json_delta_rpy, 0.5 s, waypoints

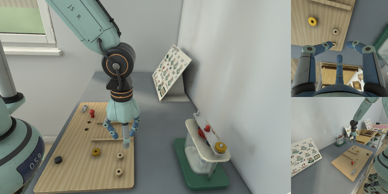R 417 -39 131, 2 0 -100, 94 -34 1, 42, tips 0 -29 147, 25 14 146, -25 15 147. Base. Camera 439 -411 492, 9 86 -49, 100 -8 4

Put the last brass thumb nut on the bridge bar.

{"arm": {"position": {"x": -68.1, "y": 23.0, "z": -23.8}, "rotation": {"roll": -0.4, "pitch": 0.7, "yaw": 40.1}, "grip": 0.30, "thumb": {"thumb_x": 0.0, "thumb_y": -0.2, "thumb_z": 0.0}, "index": {"index_x": -0.6, "index_y": -0.2, "index_z": 0.5}, "middle": {"middle_x": 0.1, "middle_y": 0.0, "middle_z": 0.1}}, "base": {"forward": 0.1, "left": 0.0, "turn_left": 0.0}}
